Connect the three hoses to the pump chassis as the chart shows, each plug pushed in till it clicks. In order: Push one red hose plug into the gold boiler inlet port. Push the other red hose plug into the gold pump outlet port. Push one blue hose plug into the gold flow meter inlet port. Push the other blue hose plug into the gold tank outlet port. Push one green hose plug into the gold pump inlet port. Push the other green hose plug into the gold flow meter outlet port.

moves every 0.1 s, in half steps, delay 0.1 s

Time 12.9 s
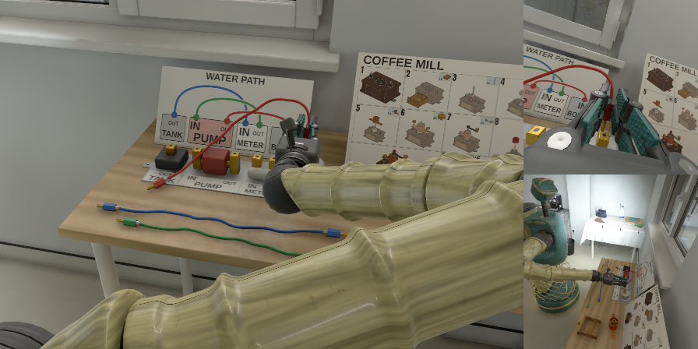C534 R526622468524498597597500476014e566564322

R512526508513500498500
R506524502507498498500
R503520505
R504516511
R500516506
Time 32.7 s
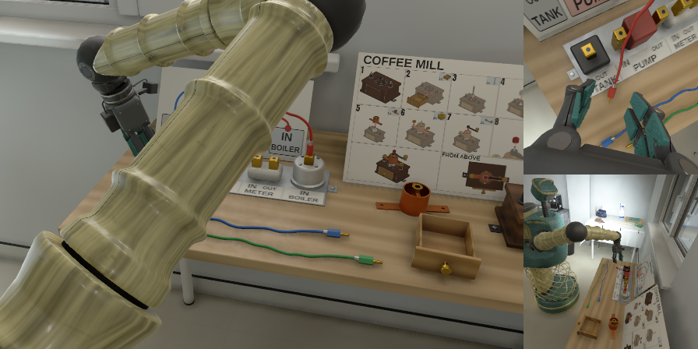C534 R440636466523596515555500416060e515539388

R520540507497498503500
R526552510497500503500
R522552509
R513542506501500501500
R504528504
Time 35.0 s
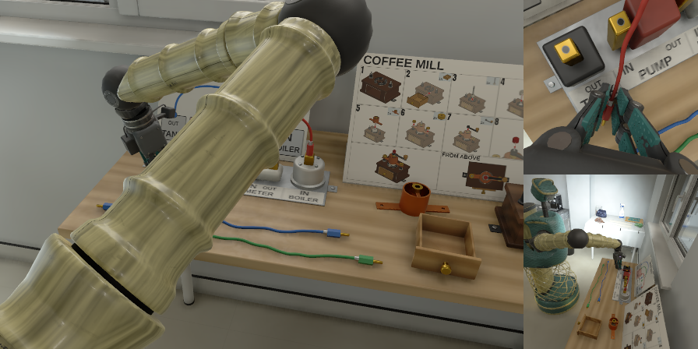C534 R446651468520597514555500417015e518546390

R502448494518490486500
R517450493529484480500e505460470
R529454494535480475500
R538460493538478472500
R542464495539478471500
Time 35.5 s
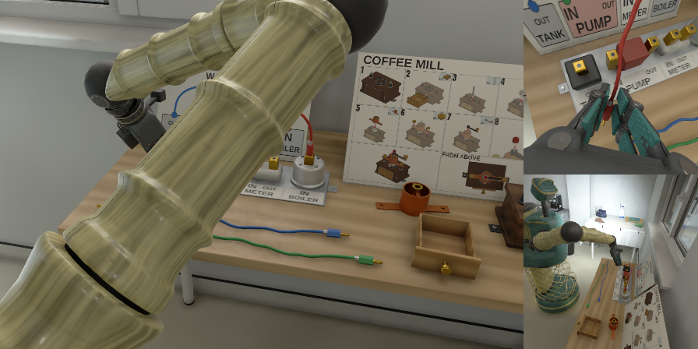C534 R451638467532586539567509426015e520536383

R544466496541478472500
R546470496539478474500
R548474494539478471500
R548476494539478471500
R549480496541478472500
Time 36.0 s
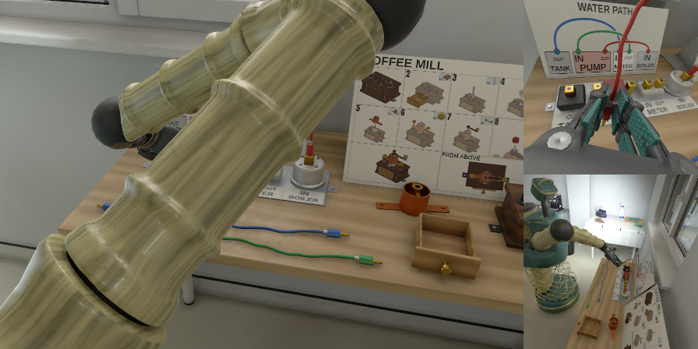C534 R465629465539551577585512449015e528533371

R552484495541478472500
R552488498541478472500
R550492507539478474500
R544496520535480475500
R537502533530484478500
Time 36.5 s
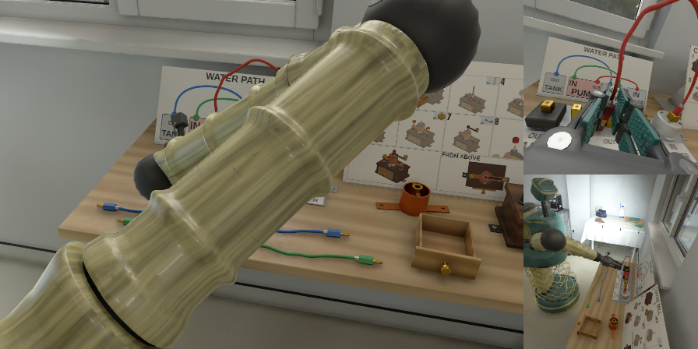C534 R477626466530514594595505469015e538540364

R528506544519490488500
R519506548508496494500
R511504539503498497500
R504502525
R504502511
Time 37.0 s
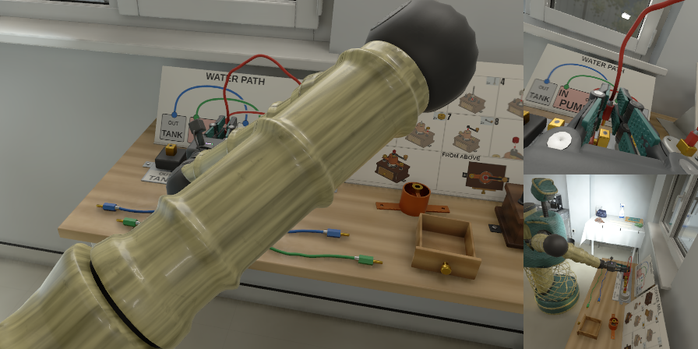C534 R483627476524500597597500476015e540546367

R503500505
hold
hold
hold
R506508500
R511518499497500500500e503506500
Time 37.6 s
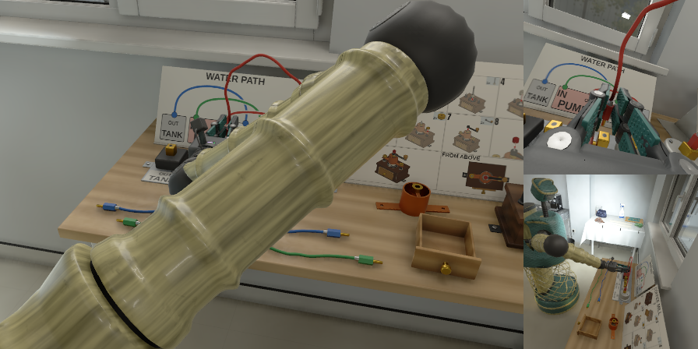C534 R484628478524500597597500476015e540547367

R510522498e500506503
R506518500e500508506
R503516503e499508507
R503514505
R502516504
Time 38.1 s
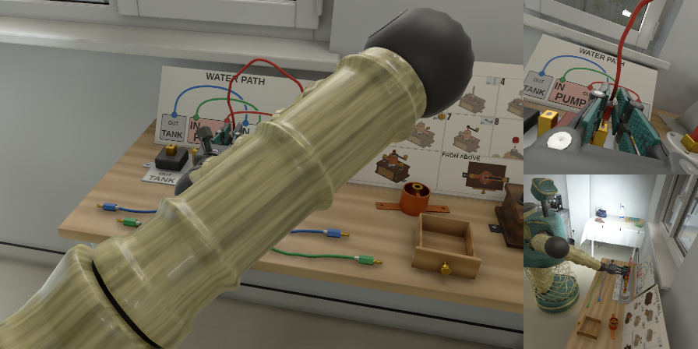C534 R486633478524501597597500476015e540549368

R500518500
R500520500
R500512503499500501500
hold
hold
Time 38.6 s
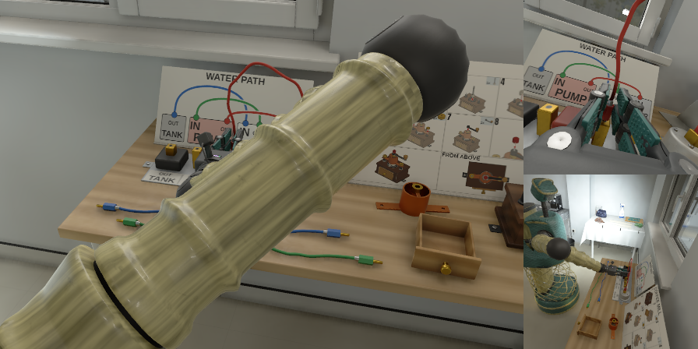C534 R486636478524502597597500476015e540551370

R499508501
R499518501
R499524501
R500528503
R500524503
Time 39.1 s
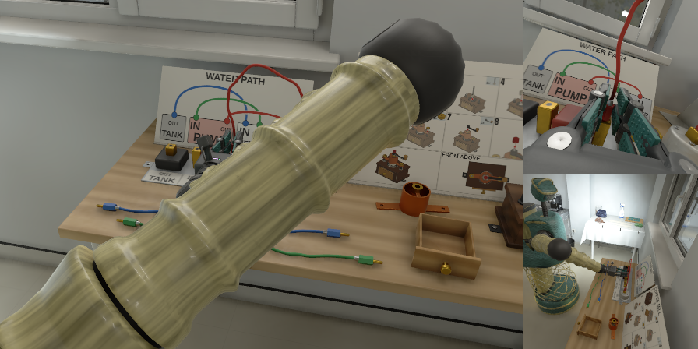C534 R486638478524500597597500476015e540553372

hold
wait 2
R500506503
R500496503
R499494501
hold
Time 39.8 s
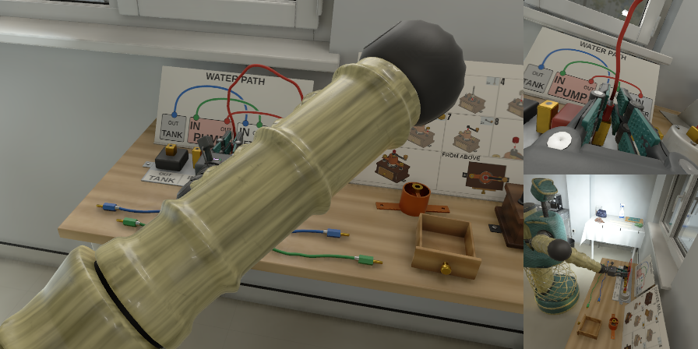C534 R486638478524501597597500476015e541552370

hold
hold
R499496499
R499498499500500500513
hold
hold
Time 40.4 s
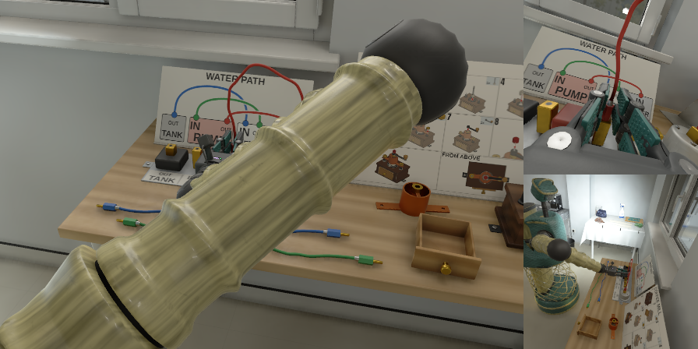C534 R486637478524502597597500476023e541552370

hold
R500502497
R496498486e500496497
R493492472e502492491
R487486454e510490480
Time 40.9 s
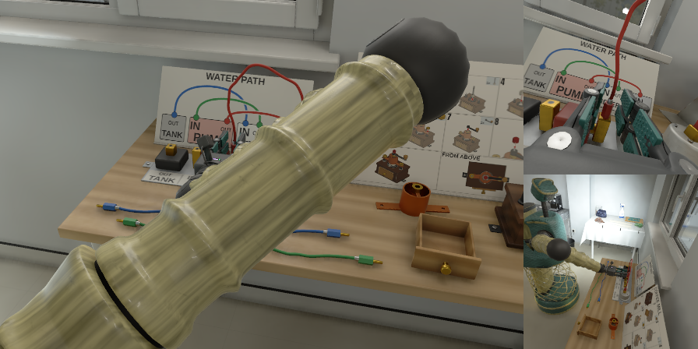C534 R485637475524502597597500476028e541551369

R485482441500498497509e512486471
R485474439496494489500
R488468444490488481517
R501470450483480471500e542478404
R514474457478476464510e567504370
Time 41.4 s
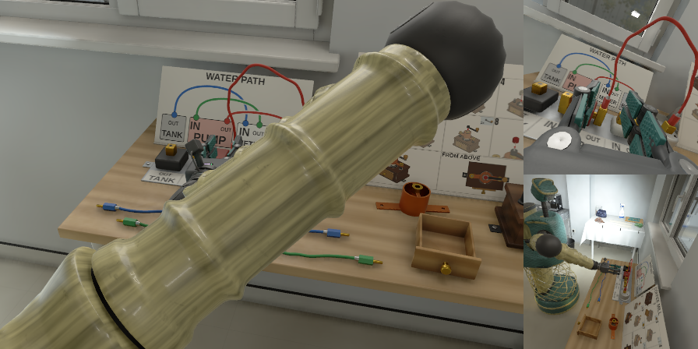C534 R483630460515507599598485486046e547544353

R526480464477478466500e564516367
R527486473477480469500e549512381
R527488476476480470500e532502395
R530490476474482472504e517488408
R531492477474484475500e492452431
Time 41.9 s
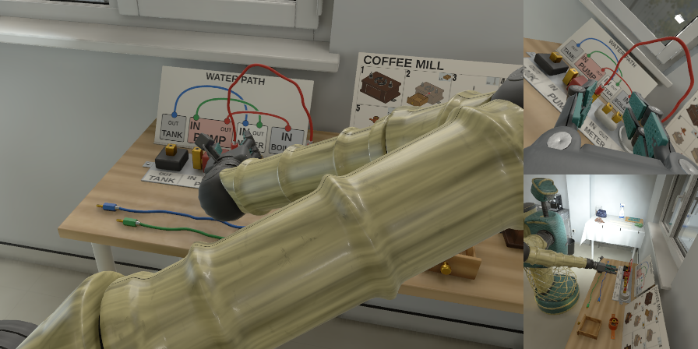C534 R490626452501527596589456511060e559546323

R531494480474484475500e460408454
R531492480474486475500e440384471
R530494481473488479500e431388484
R530496484473490482500e423390496
R527500484475490483500e407386511
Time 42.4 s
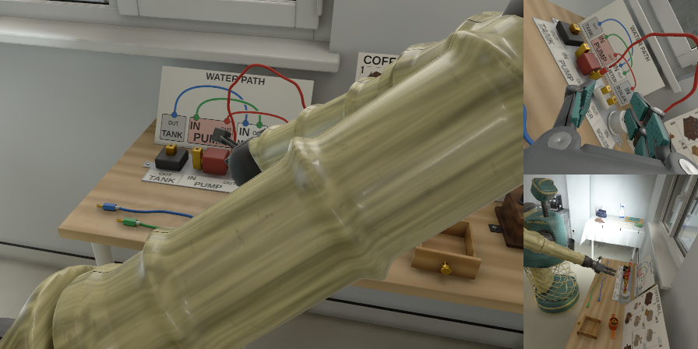C534 R499625446496549587575444535060e545520314

R526498483476490482500e388382524
R530500481472488480500e380390530
R534502480466486481500
R538506478462486480500
R545510470455482479500
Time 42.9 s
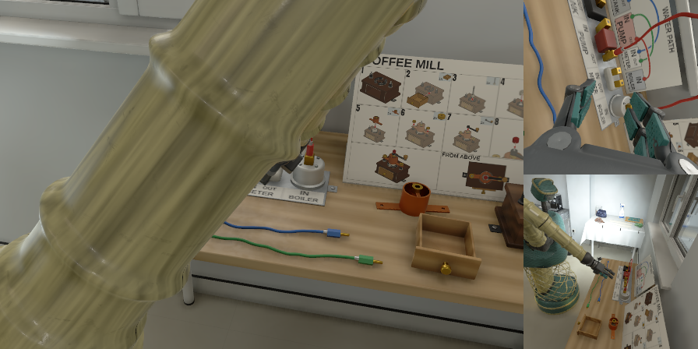C534 R508626441496572570559445559060e517494321

R550512467448476478500
R552516466443474479500
R553524467442474484500
R552528469443472486500
R550528467446472489500e472518582
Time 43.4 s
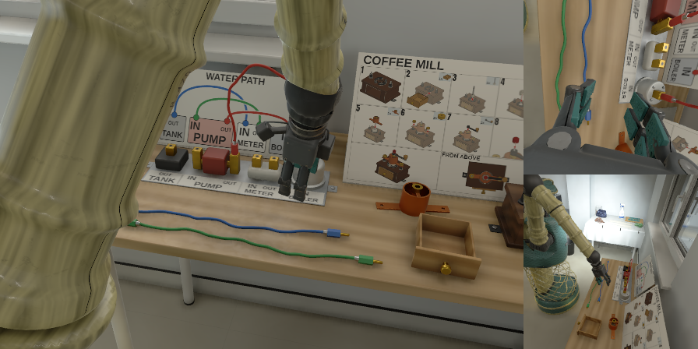C534 R522631431499597526533476591060e495487339

R548528470456476493500e495524565
R545528473467482498500e509526550
R534522480482490500500e510518531
R519514488493496499500e509510514
R507506493
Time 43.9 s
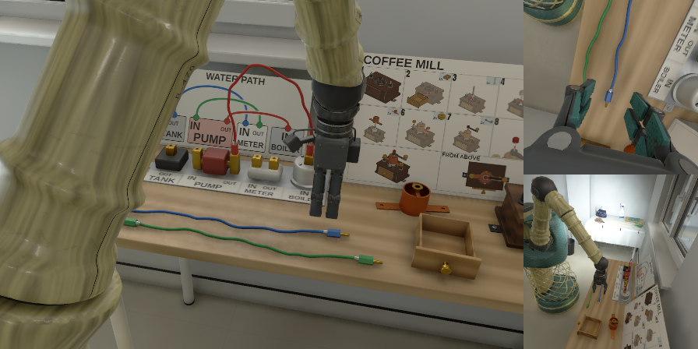C534 R532637425500600500519500598060e497492349

hold
R500502500
hold
hold
R499500501500500500487
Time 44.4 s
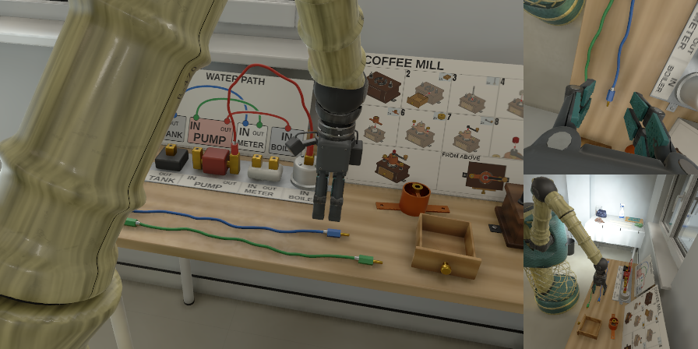C534 R533637424500600500519500598060e497492349

R499512501
R500526503500498500472
R500548506
R501562508
R500560506
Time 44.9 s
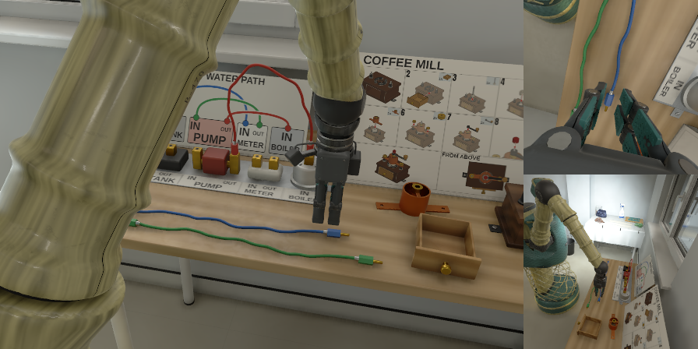C534 R533647426500600500518500598026e499497356

R500544503
R499528499e512516513
R499518499e510512506
R500510500
R500504500
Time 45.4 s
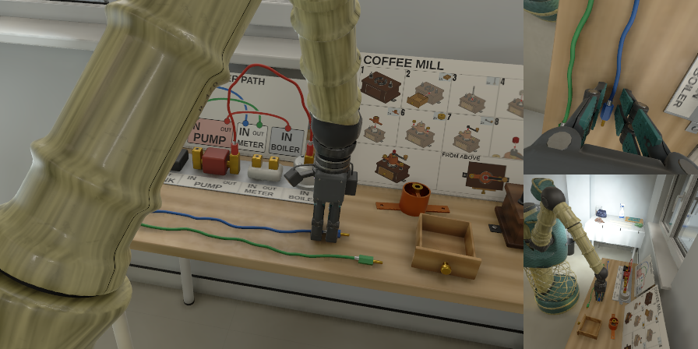C534 R533655426500600500518500598026e502501360

hold
hold
R500502500500498500474
hold
R499502499499500499500
hold
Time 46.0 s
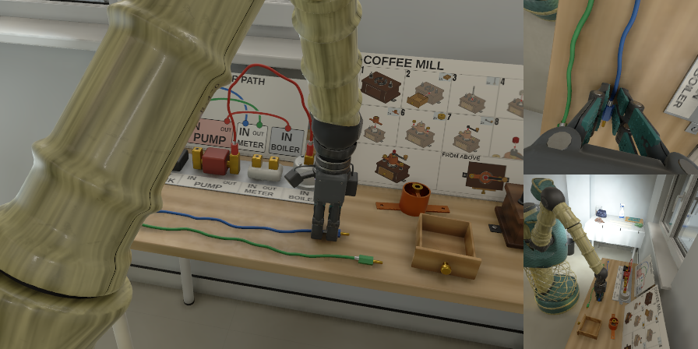C534 R533655426500600501517500599015e503501360

R497494500
R500480500501500501500
R496466504504504504500
R488456508513512509500
R480458514522520514500
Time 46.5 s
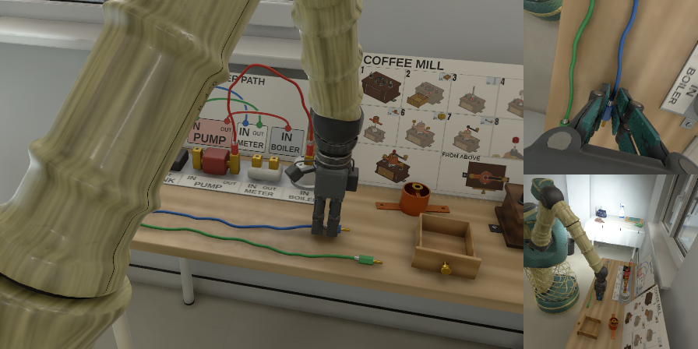C534 R533651426499600502519499598015e502499357

R471464520531526519500
R468470527534530522500
R464472529537530525500
R461474532537530525500
R461476532538532526500
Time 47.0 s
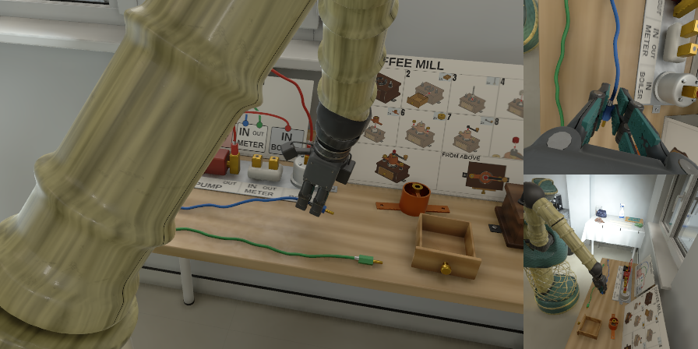C534 R525642432486594530544479587015e515497337

R461480532538532526500
R461480532540532525500
R466482526532526521500
R478488515521516513500
R485494511515512508500
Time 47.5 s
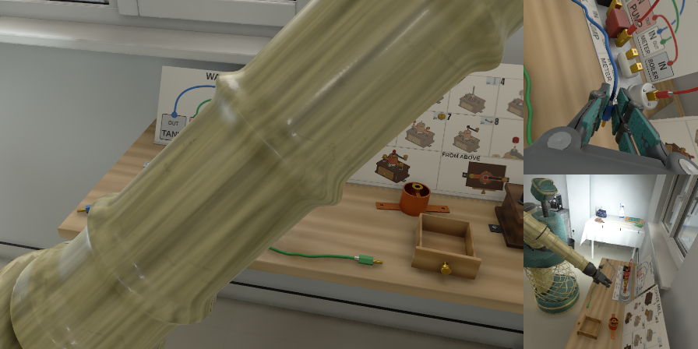C534 R515636441480573565573466560015e537512316

R489496509509510505500
R491496508509508505500e514514496
R489494509510508506500e511512496
R486494509513508509500e513514498
R485494511513510509500e514518499
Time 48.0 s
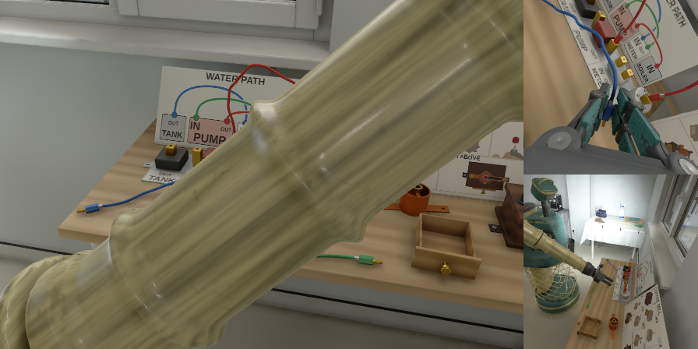C534 R512635444483565574580465549015e541516315

R476488518522518514500
R466484529531526519500
R462482533535530523500
R464482535538532523500
R467482532537530522500
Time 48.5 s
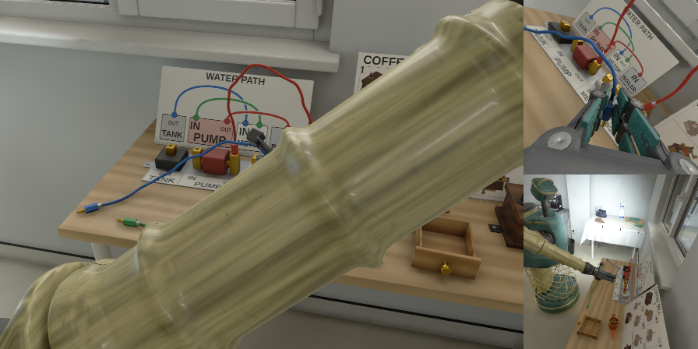C534 R504631451491543590593471523015e551529318

R469484532534528522500e542590546
R472486534534528522500e524572567
R476488533532526521500e495538587
R476490533531524519500e478518598
R475490540529524518500e476526602
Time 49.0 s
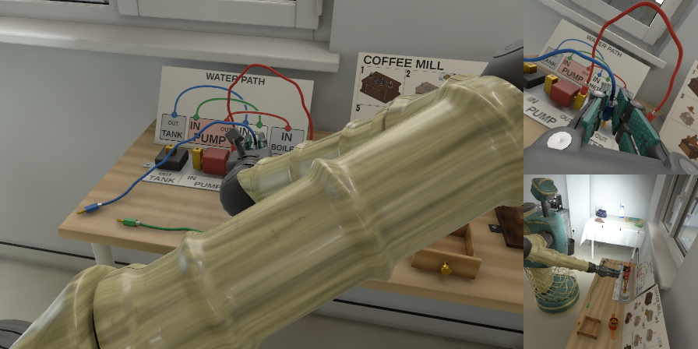C534 R498627459511514598599488490015e553543338

R483494546525520514500e477532592
R496500550516514509500
R501502547507506504500
R504502535
R504502522
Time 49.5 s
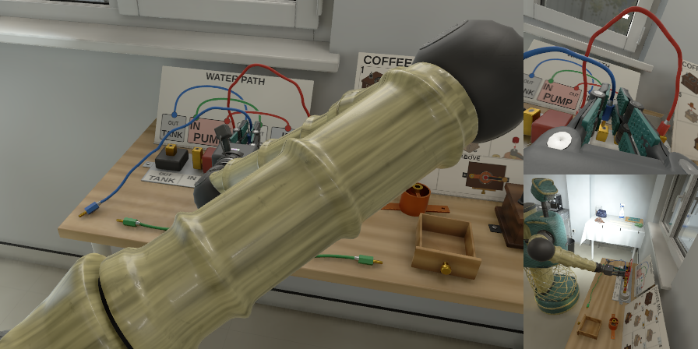C534 R496627472524500597597500476015e548548354

R502500510
R500500503
R499498501
hold
hold
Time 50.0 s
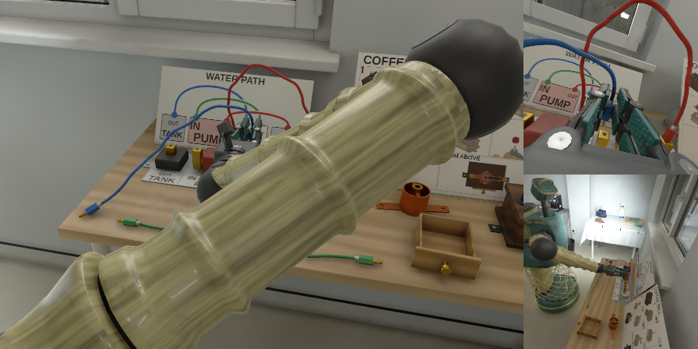C534 R496627474524500597597500476015e548548355

hold
R507510501
R513520503
R510524504501500501500
R506522502
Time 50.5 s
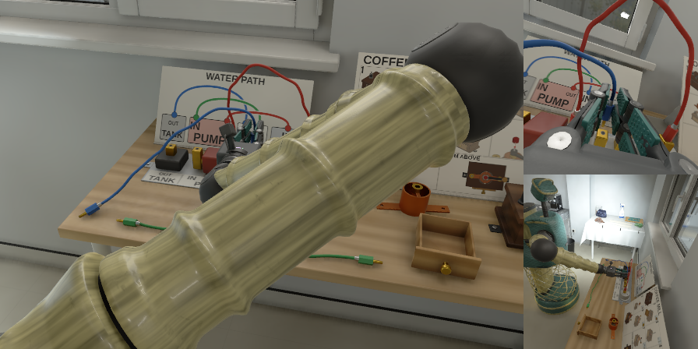C534 R498629474524500597597500476015e549549355

R504516504
R503514505
R500518503
R497518500e495506514
R499514501e495502512
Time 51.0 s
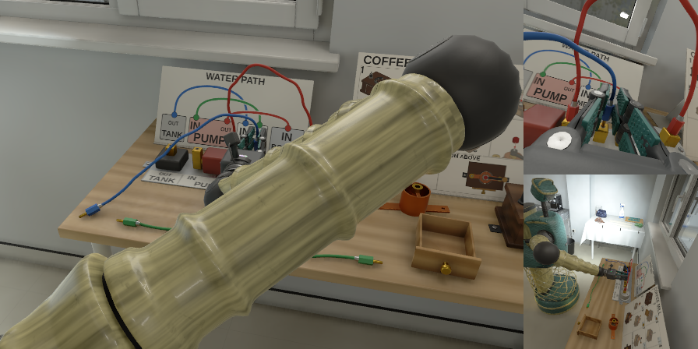C534 R499634475524500597597500476015e549553358

hold
hold
hold
hold
R499510501
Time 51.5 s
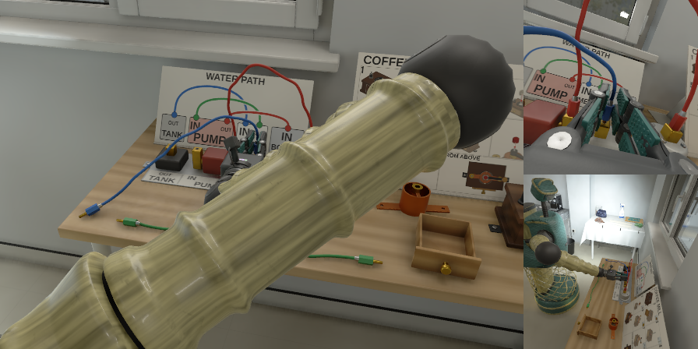C534 R499636475524500597597500476015e548553359

R499520501
R499524501
R499528501
R500526503
hold
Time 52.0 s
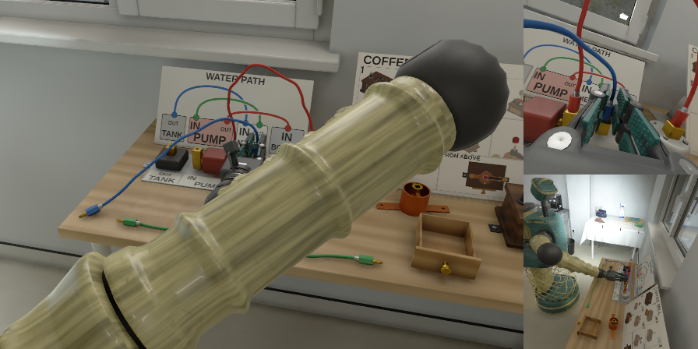C534 R499638475524497597597500476015e548555361

hold
R500508503
R500496503
R499494501
hold
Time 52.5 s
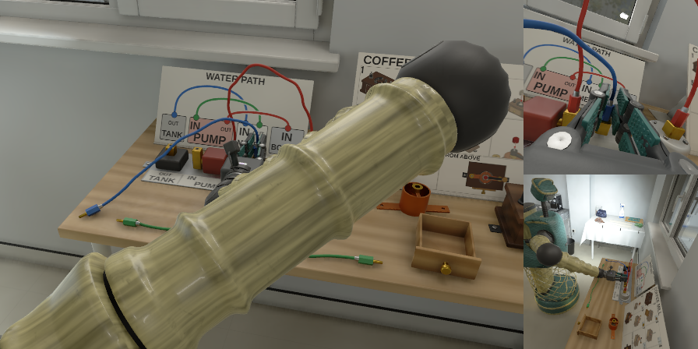C534 R499638475524500597597500476015e548554360

hold
R497496500
R499498499500500500513
hold
hold
hold
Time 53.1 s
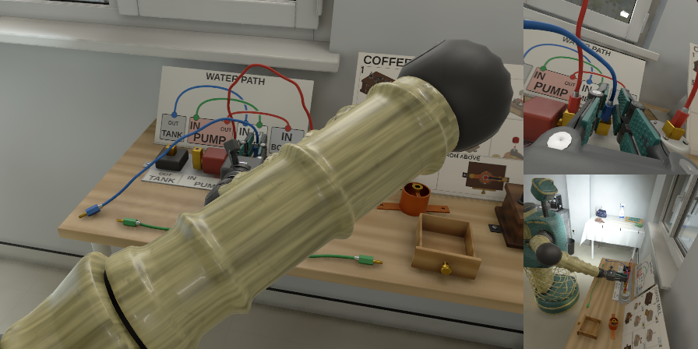C534 R499637475524500597597500476029e548554360

R499500499
R496496486
R491492468
R487482443e514490467
R481472427502504504512e517490459
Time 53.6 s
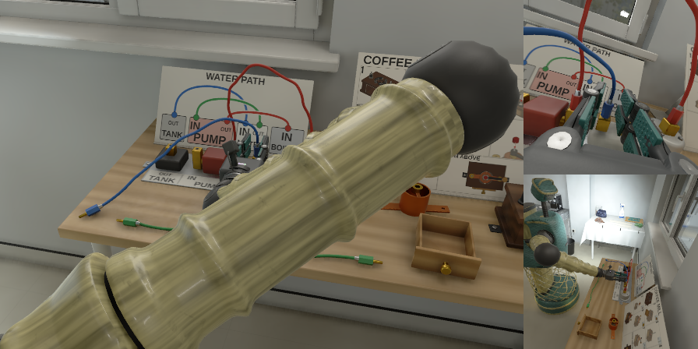C534 R498637472524500597597500476028e550554357

R480466432504516514500e511498475
R474466448504528522526
R452472463504538535500
R426474469504544546508
R402480472499542552500e438504603
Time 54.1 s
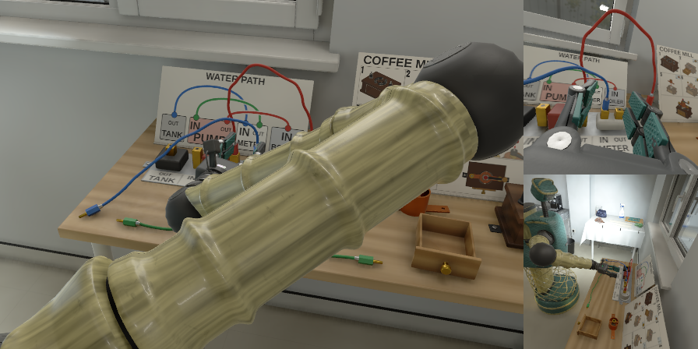C534 R489628455544505589587522456058e547554361

R388486476492536557500e434500596
R383490479485530559500
R381496480477522560500
R380504482465512555500
R380510482456502549500
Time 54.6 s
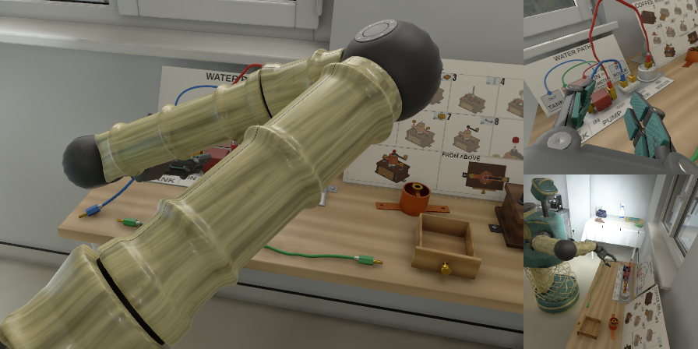C534 R459625448555545571550550429060e533555380

R380516482449494543500
R380524482441490536500
R381530480435488528500
R386534481436486521500
R400530483446486513500e437524562
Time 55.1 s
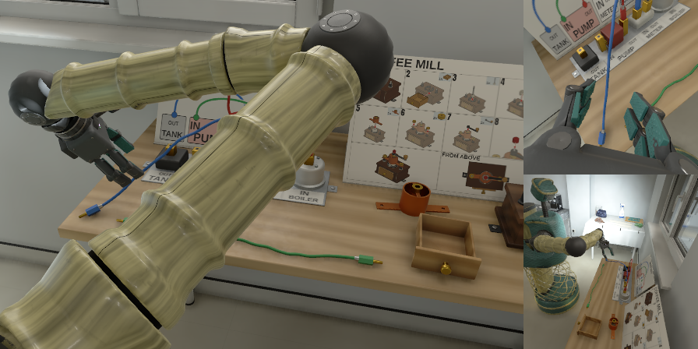C534 R430630444533585541541526413060e524555390

R417526485456490507500
R441520491473494506500
R464512495489496504500
R486506495
R493502499
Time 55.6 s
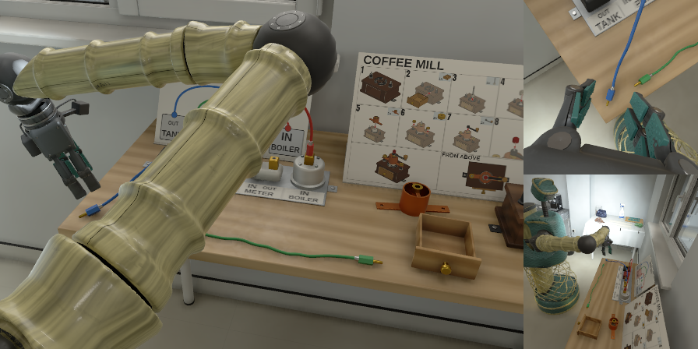C534 R411636441525596513547500412060e510559402

hold
hold
hold
R507512501497502503487
R513526503495504509466
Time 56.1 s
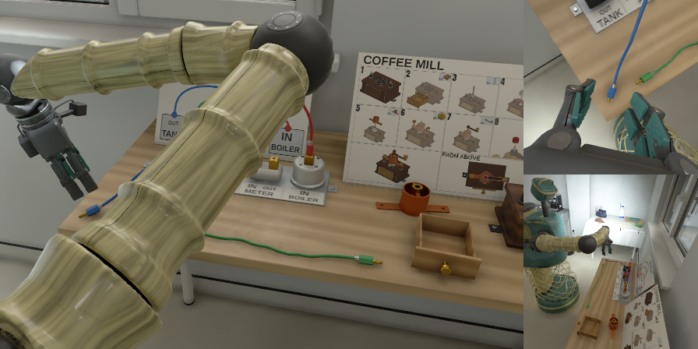C534 R410637441524596513548500412060e511560403

R522546506494504513500
R529560507494504513500e544552486
R524558506e531546492
R514546505e514532499
R506530502500500500500
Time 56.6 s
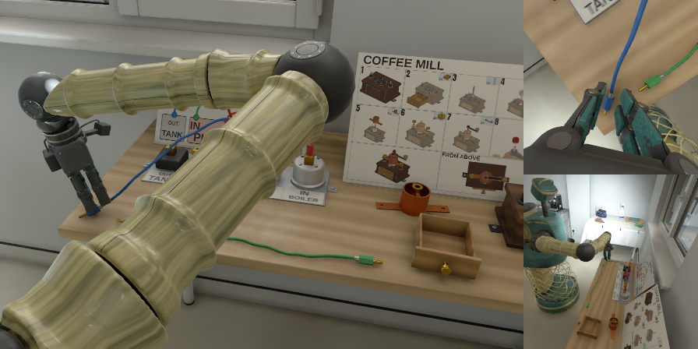C534 R416650442516598508545500411026e518570401

R503520500
R501510501
R501504501
hold
hold
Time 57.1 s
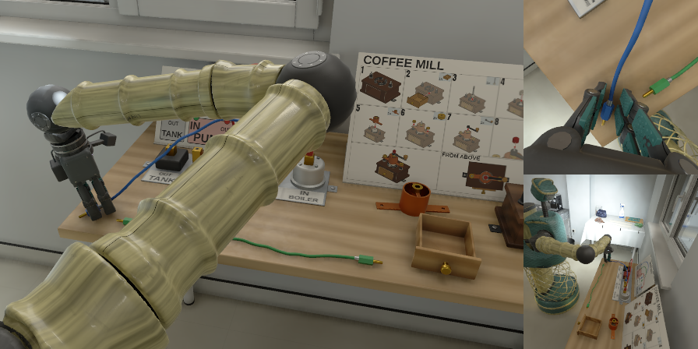C534 R417654442515599507545500411026e519572401

R500504500500500500490
R500504500500500500490
R500504500500500500490
R500502500501500499483
hold
hold
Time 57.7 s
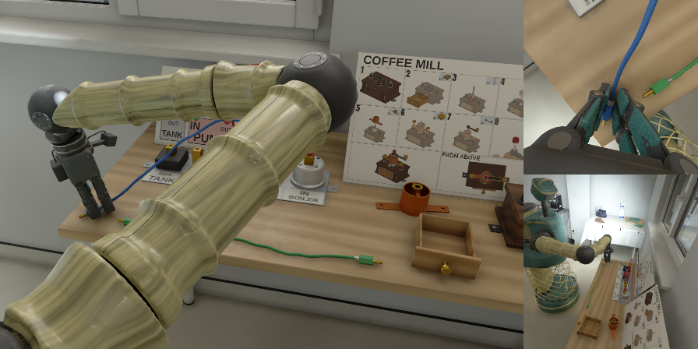C534 R417654442515599508545500411015e519572401

R499494501
R497480500
R497462500507496495500
R500448506515492489500
R508444515522486482500
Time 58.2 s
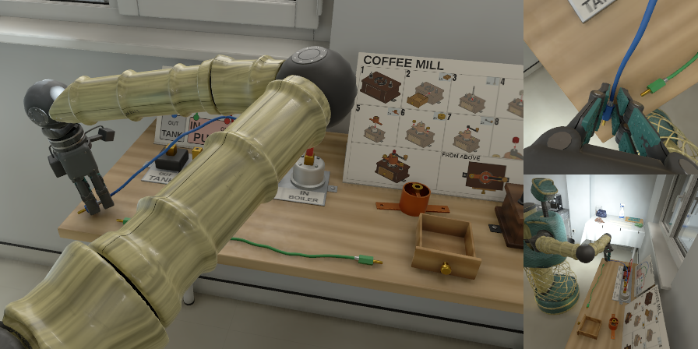C534 R417648443518598512547502412015e518566400

R517448526531478474500
R525454533536474471500e488456492
R531458538538474469500
R535464542538474469500
R537468543541474469500
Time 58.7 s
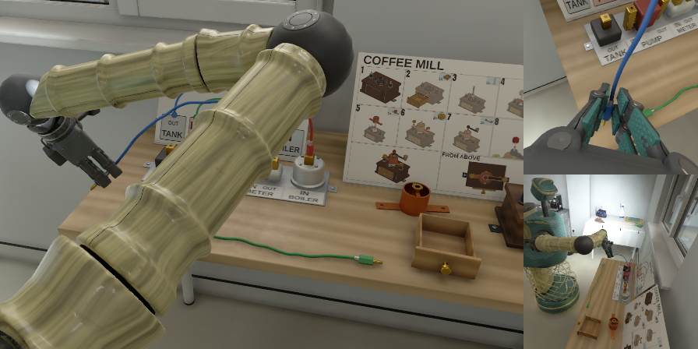C534 R422636450533585541564512424015e515556398

R537470543541474469500
R537474543539474468500
R537478546539474471500
R537482546539474471500
R538486547538474469500
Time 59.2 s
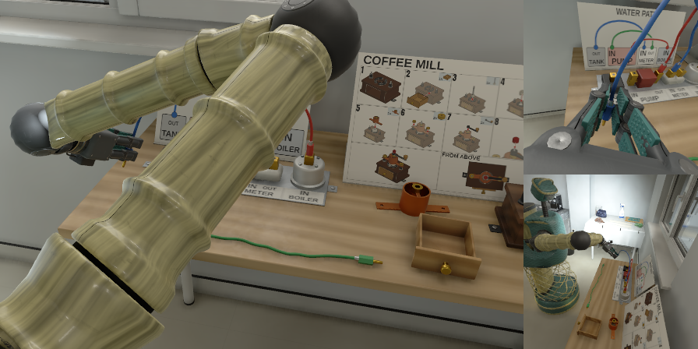C534 R432629462538553576584514448015e517549394

R534490549539474468500
R530494551538476472500
R526498552533478475500
R523502555524482482500
R519506557515490489500
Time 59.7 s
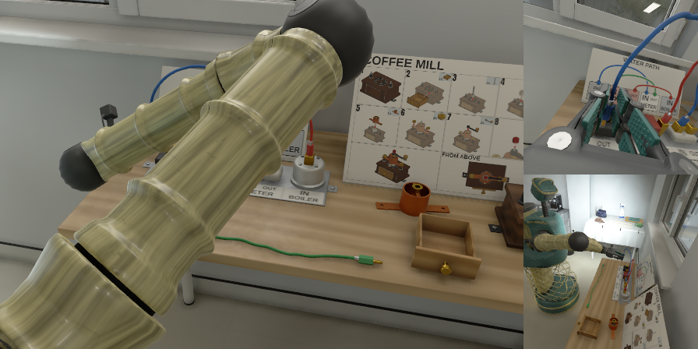C534 R442626478527511596596502473015e520551392

R513506549505496494500
R508504534
R505502518
R503502508
hold
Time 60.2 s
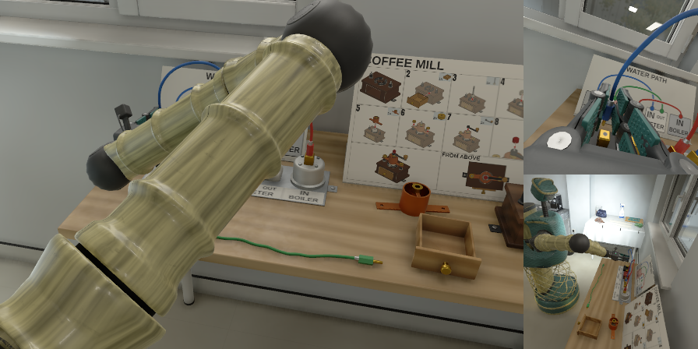C534 R445627487524506597597500476015e520553393

R499500501
hold
hold
hold
R507510498
R514522499
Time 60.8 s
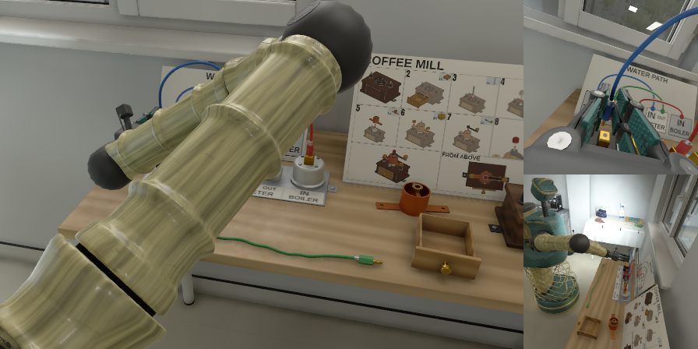C534 R445627488524506597597500476015e520553393

R513526501
R508526499
R504520501
R503514505
R500516506
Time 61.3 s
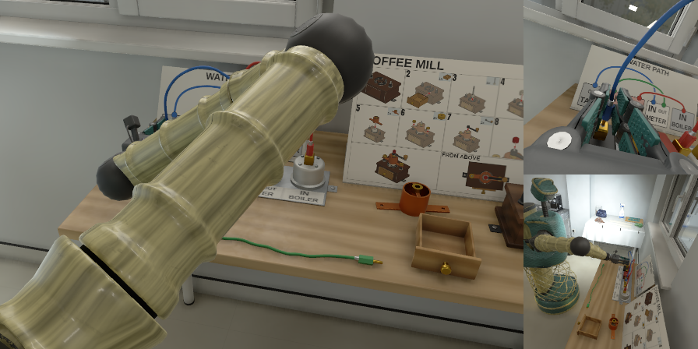C534 R448634488524506597597500476015e521557394

R500524503e492510509
Re493506507
R500508503
hold
hold
